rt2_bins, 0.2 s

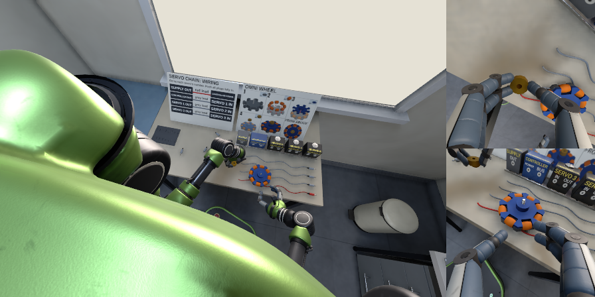R 359 -63 65, 62 53 -58, 75 -62 23, 42, tips 0 -30 145, 12 29 146, -12 30 146. L 400 153 85, -1 1 -100, 73 -68 -2, 20, tips 0 18 144, 12 -19 146, -12 -18 146. Base. Camera 84 33 939, 38 23 -90, 52 -85 0

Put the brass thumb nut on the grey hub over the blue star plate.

0 128 128 128 128 128 128 170 128 128 128 128 128 128 128 128 128 139 85 128 128 128 128 244 128 128 128 128 128 128 128 128 128 128 128 128
